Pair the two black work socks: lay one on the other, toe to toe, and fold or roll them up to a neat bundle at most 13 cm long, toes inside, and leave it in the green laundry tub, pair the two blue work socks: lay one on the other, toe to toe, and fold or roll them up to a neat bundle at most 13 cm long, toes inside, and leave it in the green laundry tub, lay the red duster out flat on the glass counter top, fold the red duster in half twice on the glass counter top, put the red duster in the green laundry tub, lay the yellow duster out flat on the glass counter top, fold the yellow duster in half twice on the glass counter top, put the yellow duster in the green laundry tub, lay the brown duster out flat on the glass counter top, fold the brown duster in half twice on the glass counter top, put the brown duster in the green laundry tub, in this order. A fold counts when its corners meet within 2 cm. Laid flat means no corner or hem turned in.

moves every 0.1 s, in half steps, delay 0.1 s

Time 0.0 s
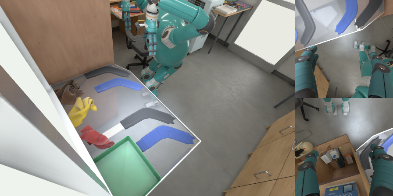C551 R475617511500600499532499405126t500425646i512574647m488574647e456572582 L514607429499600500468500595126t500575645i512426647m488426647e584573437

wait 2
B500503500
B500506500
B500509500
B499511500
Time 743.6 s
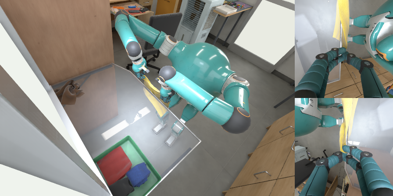C551 R508653414528593524433537435000t500500643i512504646m488494644e473596471 L545653371527594522572465560000t500504645i512497646m488496647e587600310

R452532466 L452532466
R452530466 L452530466499500504500
R452528463 L452528466497500506500
R450528465 L450526465496500504500
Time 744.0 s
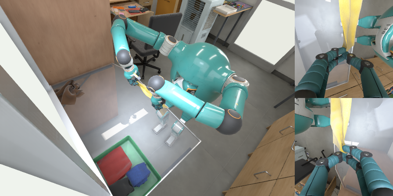C551 R498660406529593524434538435000t500500643i512504646m488494644e471600465 L534660363525594522572467561000t500504645i512497646m488496647e583604312

R452526466e496510467 L449526466496500504500
R449526466e497508466 L450526468497500506500
R452524466 L452526469497502506500
R453524468 L453524468496500504500
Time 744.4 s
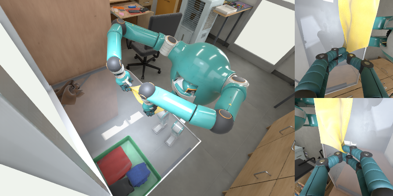C551 R487665399529593524434538435000t500500643i512504646m488494644e470603457 L524665356523595520573470561000t500504645i512497646m488496647e578608315

R456520470501500501500 L456520470494500506500
R457518472 L457516472493500510500e487498513
R460514472 L459514473493500510500
R462514473 L462512476493500510500
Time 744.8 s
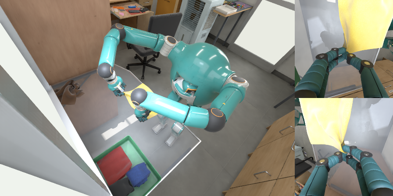C551 R477670392529593525434538436000t500500643i512504646m488494644e470606450 L514670349518597515574476562000t500504645i512497646m488496647e574609318

R465512476 L463512477493500510500
R466510477 L466510477492500509500
R470508479 L470508482492500509500
R473508482 L474508483494500509500
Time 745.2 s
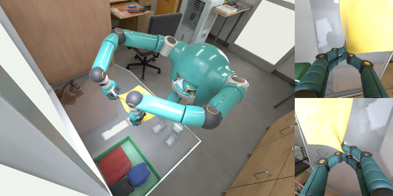C551 R471672388529593524433538436000t500500643i512504646m488494644e470609445 L507672344513599511576483563000t500504645i512497646m488496647e572610320

R476508485 L477508483494500509500
R479508485e506500477 L479508485493500507500
R480506486 L479506487493500507500
R482504487499500501500 L482504487494500509500
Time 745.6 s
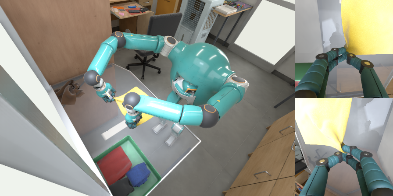C551 R465673383529593524433538436000t500500643i512504646m488494644e471610438 L501674340507600505576491564000t500504645i512497646m488496647e570611322

R489506492 L489504492
hold
hold
hold
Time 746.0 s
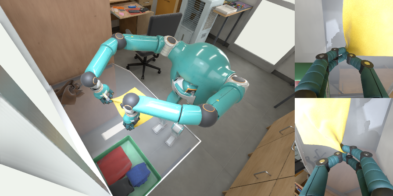C551 R463674382528593524433537435000t500500643i512504646m488494644e472611437 L499674339504600504577495564000t500504645i512497646m488496647e570611322

hold
R499502499 L500504500497500503500
R496506499 L499508499496500504500
R496508499 L499510499496500504500
R497506497 L499510499497500506500
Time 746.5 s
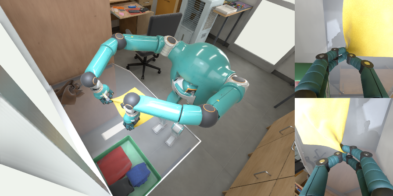C551 R462675382528593524433537435000t500500643i512504646m488494644e472611437 L499675339502600502577497564000t500504645i512497646m488496647e571611321

R497504497 L499508499
L499502499499500501500
R500500500
hold
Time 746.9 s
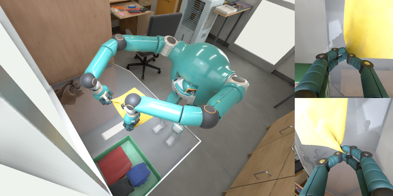C551 R462676381528593524433537435000t500500643i512504646m488494644e472612436 L499676338500600500577500564000t500504645i512497646m488496647e571611321

hold
R496496499i500483491 Lt500479487i500516491m500517490
R493492496t500509493i500491494m500498497 L499498499t500487492i500508494m500510494
Rt500491500i500505499m500512501 L497498497t500504498i500494499m500495498
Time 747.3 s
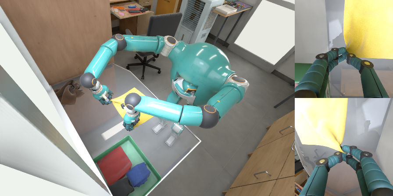C551 R461675381528593524433537435000t500500643i512504646m488495643e472612435 L499676338500600500577500564000t500504645i512497646m488496647e571611321

Rt500485501i500516500m500525503 L499498499t500516500i500484500m500485500
Rt500478503i500518501 Lt500519502i500483501m500483501
Rt500475505i500516501 Lt500515502
Rt500486503i500506501m500513503 Lt500506501i500494501m500494501
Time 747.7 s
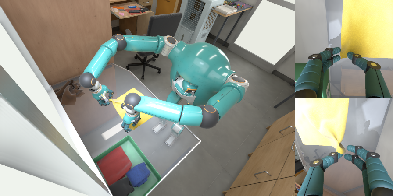C551 R461675381528593524433537435014t500485644i512518646m488513645e472612435 L498676338500600500577500564021t500520645i512482646m488482646e571611321

Rt500497501i500501500 Lt500501500m500499500
R497494500 L499494499t500499500
R496486499 L499486499
R494480497i500499500m500501500 L499480499
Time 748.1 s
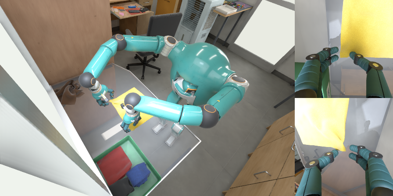C551 R461674381528593524433537435027t500477646i512522647m488520647e472611435 L498675338500600500577500564027t500523646i512479647m488479647e571611321

R494480497 L499480499
R499476499496502504500 L501476504
R507468504489502514500 L509468511
R516464510485504521500 L513462516
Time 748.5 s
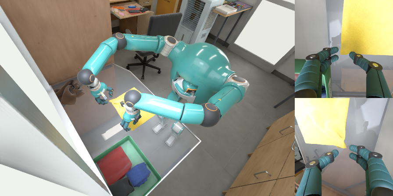C551 R460669380526594522432534435026t500478646i512521647m488521647e472609435 L498670338500600500577500564026t500522646i512479647m488479647e571609321

R518464513483504523500 L514462517
R513474507487504516500 L510474513
R506488503494502506500
L500498500
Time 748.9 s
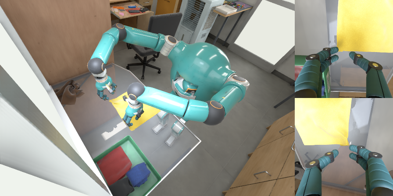C551 R463663382513598511426517435026t500478646i512521647m488521647e471603447 L501663342500600500577500564026t500522646i512479647m488479647e573604321

R499500499
R500500500500500500500t500501500m500499500 Lt500499500i500502500m500501500
R516500513499498501500t500503499i500498499m500498499 L516500513t500497499i500503499m500502499
R537502531496496504500t500506498i500496499m500495499e499488544 L538500532t500494498i500505498m500505498
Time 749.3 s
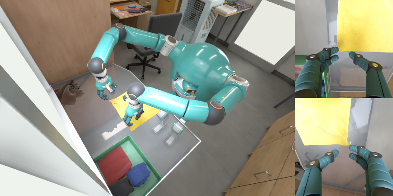C551 R463663382513599511427517434026t500478646i512521646m488521647e471603448 L501663342500600500577500564025t500522646i512479647m488479647e573604321

R552502544494496506500t500502500i500499500m500499500e500484559 L555500546501500499500t500499500i500501500m500501500
R558502546494496506500t500504499i500498499m500497499e502488561 L560500548
R557502545496496504500t500497501i500501501m500502501e503492557 L558502546
R554506545496496504500e504494552 L557506545500500497500i500499500e520486489
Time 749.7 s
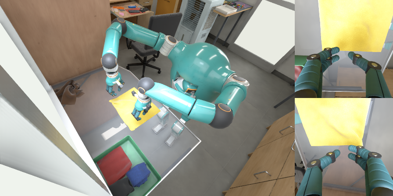C551 R476663392508599507428511431019t500482645i512519646m488518646e471600462 L514664352500600501577500564022t500520645i512481647m488481646e579602316

R552512544494496503500t500497501i500501501e506496548 L557510545501500496500t500501500e514490491
R551516542496496501500 L552516544e513498490
R550524541 L552524544e507504493
R550526541500498500500 L551526542501500499500e506504494
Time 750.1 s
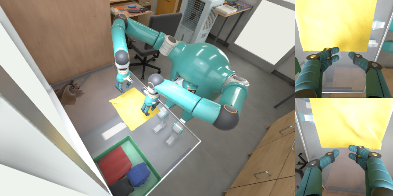C551 R485666400505600504430507429023t500479646i512520647m488520647e472599470 L524666361501600501577498564023t500520645i512480646m488481646e581600314

R548528539499496501500 L552526541503500497500e504502496
R548528539499496501500 L552526541
R537520528499498501500 L538520530
R517510514 L517512514
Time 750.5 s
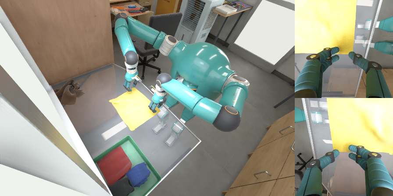C551 R496672409504600504431505427023t500479646i512520647m488520647e473600476 L535672370502600502577497564023t500521645i512480646m488481646e582601313

hold
hold
R500502500 L499502499
R501516501500504500500 L496516496
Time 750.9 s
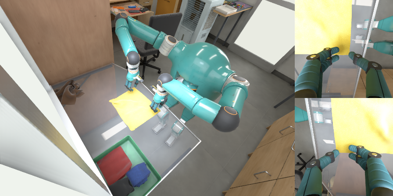C551 R497673410504600504431505427023t500479646i512520647m488520647e473600477 L536673371503600502577497564023t500521645i512480646m488481646e582602313

R501528501500506500500 L491528492
R500524500 L493524493
R500514500500502500500 L497514497
R501508501 L500508500
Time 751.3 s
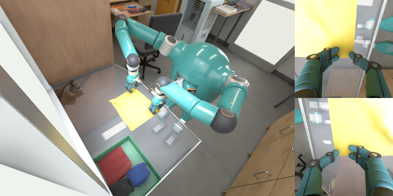C551 R497677410504600504429505429023t500479646i512520647m488520647e473602477 L535677370503600502577496564023t500521645i512480646m488481646e582604313

R501508501 L501506501
hold
Rm500501500
L501504499
Lm500499501
Rt500504500i500497501m500498501 Lt500496500i500503500m500503500
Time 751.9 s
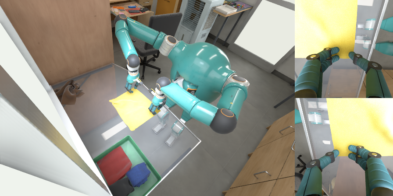C551 R497677410503600503429504430022t500479646i512519646m488519646e472602477 L535678370502600502577497564023t500521645i512481646m488481646e582605313

Rt500505500i500496501m500497501 Li500504500
Rt500505500i500496501m500497501 Lt500496500m500504500
R500506503t500505500i500496501m500496501 L500504500t500496500i500504501m500503501
Rt500505500i500496501m500496501 Lt500496500i500503501m500503501
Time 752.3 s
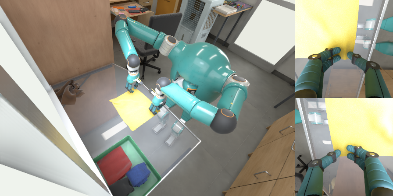C551 R497677410503600503429504430011t500485646i512513646m488514646e472602477 L535678370502600502577497564013t500516645i512485646m488486646e582605313

Rt500505500i500495500m500496500 Lt500496500i500504501m500503501
Rt500505500i500495500m500496500 Lt500496500i500504500m500504500
Rt500505500i500495500m500496500 Lt500496500i500505500m500504500
Rt500506500m500496501 Lt500496500i500504500m500504500
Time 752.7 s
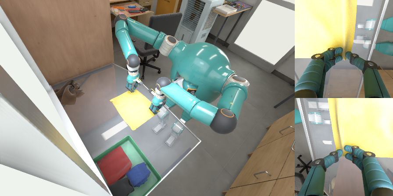C551 R497677410503600503429504430001t500490646i512508646m488509646e472602477 L534678370502600502577497564004t500511645i512490646m488490646e581605313

Rt500506500i500496501m500497501 Lt500496500i500504500
Rt500506499i500495500m500496500 Lt500496500i500504500m500503500
Rt500501499i500499500m500495500 Lt500495500i500504500m500504500
Rm500495500 Lt500497500i500505500
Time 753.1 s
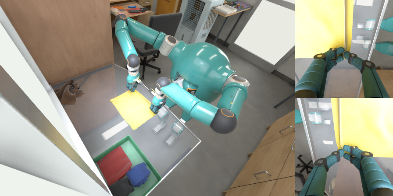C551 R497677410503600503429505430000t500493647i512506647m488505647e473602477 L535678370502600502577497564000t500508646i512493647m488493646e581605313

Rt500508497i500495498m500497499 Lt500500499i500501499m500505500
Rt500517492i500488495m500492495 Li500501499m500506500
Rt500525487i500482492m500487492 Lt500499499
Rt500526485i500480490m500486492 Lt500489496i500508497m500505497
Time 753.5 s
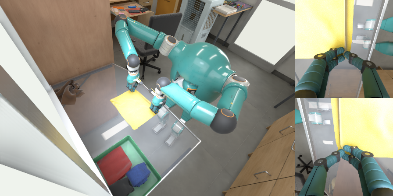C551 R497677410504600503429505430000t500493646i512506647m488500645e473602477 L534678370502600502577497564000t500510646i512493647m488497647e582605313

Rt500525485m500488493 Lt500480491i500514494m500511494
Lt500474485i500519490m500516490
Lt500475486
hold
hold
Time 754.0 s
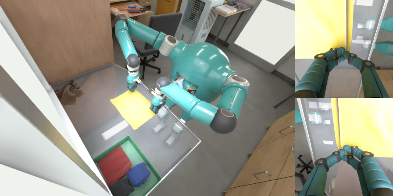C551 R497677410504600503429505430000t500495646i512506647m488496643e472602477 L535678370502600502577497564000t500507645i512494646m488497646e581605313

R499500501 L501498499
R497494500 L500492497
R497490500 L497488497
R499486499 L497484497
R496478496 L494478494
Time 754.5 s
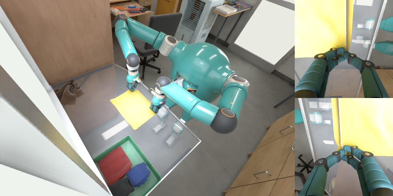C551 R497676410504600504429505430000t500495646i512506647m488496643e473601477 L534676369503600502577497564000t500507645i512494646m488497646e582604313

R494472494 L489472492
R491468494 L487468490
R493470496 L490470490
R496482496 L494482494
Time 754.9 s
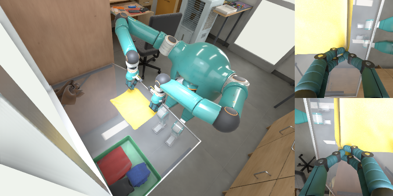C551 R495670409504600503429505430000t500495646i512506647m488496643e473600477 L532670368503600502577497564000t500507645i512494646m488497646e582602313

R499494499
hold
hold
hold
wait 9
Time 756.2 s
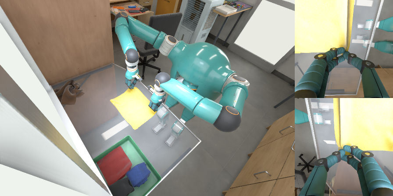C551 R495668408504600503429505430000t500495646i512506647m488496643e473599477 L532668367503600502577497564000t500507645i512494646m488497646e583601313

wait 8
R491478492499500501500 L489476492
R482454485497502503500 L479454482499500501500
R477442480497502503500 L473444476497500503500
R477444480497502503500 L474444477497500503500e504468510
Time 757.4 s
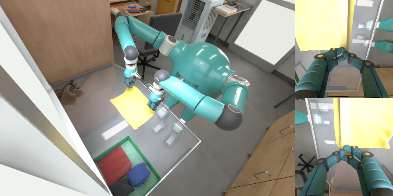C551 R493662406503600502428503430000t500495646i512506647m488496643e474598477 L529662365502600502577497564000t500507645i512494646m488497646e583599314

R476446479499502504500e504480490 L472444477
R474446477497500506500 L470446476497500503500
R470442473497500506500 L467442473496500504500
R469444472496500504500 L466444472496500504500
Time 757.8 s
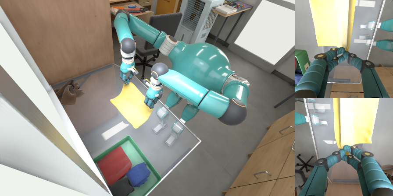C551 R487650401499600500428500431000t500495646i512506647m488496643e475594475 L523650359500600500577500564000t500507645i512494646m488497646e584593316

R466444469496500504500 L465444470496500504500
R463442469497500506500 L463444469496500504500
R460442466497500506500 L460444466497500506500
R459444465494500506500 L459444465496500507500
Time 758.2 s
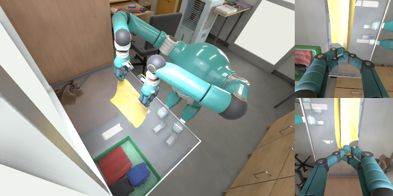C551 R478636394496600497428495431000t500495646i512506647m488496643e475591468 L514636352496600497577505564000t500507645i512494646m488497646e582588320

R456444462494500506500 L453444462493500507500
R453446459494500509500e507478465 L452444461493500507500
R452450458494500509500 L452448461493500507500
R453454459494500509500 L455456461493500507500
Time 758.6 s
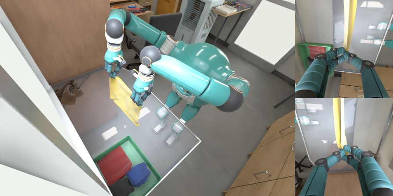C551 R470625386492599493428490431000t500495646i512507647m488496643e475588463 L505625344492599494576510564000t500507645i512494646m488497646e579585324

R457464463496500507500 L457466463494500506500
R462476468496500507500 L459474468496500507500
R465482470494500506500 L462482470496500507500
R467486473494500506500 L466486472494500506500
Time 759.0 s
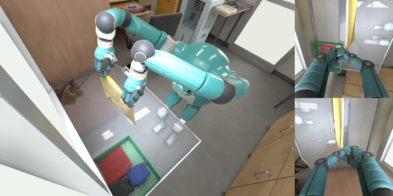C551 R460618378487599490429484432000t500495646i512507647m488496643e477585453 L495618336487599490576516564000t500507645i512494646m488497646e573584332

R469488475496500507500 L467488473494500506500
R470490476497500506500 L470488476494500506500
R482494485497500503500 L482494485
L493498496
